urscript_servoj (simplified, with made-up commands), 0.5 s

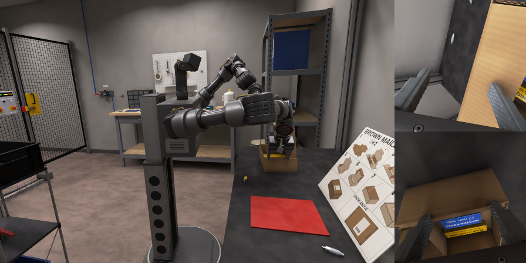R joints 107 34 -107 105 -50 19 80, 533 -116 86, 2 48 -88, -100 5 0, 78. L joints 136 -2 -115 104 -65 -8 -77, 592 5 260, 75 -3 -66, -66 3 -75, 79. Torso joints 660. Base. Camera 282 -1149 476, -13 96 -24, 99 13 -5
right: servoj([1.8607, 0.5925, -1.8659, 1.8266, -0.8801, 0.3236, 1.4044])
right: rq_move(73)
left: servoj([2.3774, -0.0314, -2.0055, 1.8143, -1.1270, -0.1434, -1.3494])
left: rq_move(73)
set_torso([0.660])
set_base([0.000, 0.000, 0.0000])

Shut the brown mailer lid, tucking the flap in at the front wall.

right: servoj([1.8511, 0.5841, -1.8763, 1.8278, -0.8810, 0.3061, 1.3940])
right: rq_move(69)
left: servoj([2.2944, -0.0477, -2.0385, 1.4669, -1.0974, 0.3121, -1.6477])
left: rq_move(71)
set_torso([0.658])
set_base([0.000, 0.000, 0.0001])
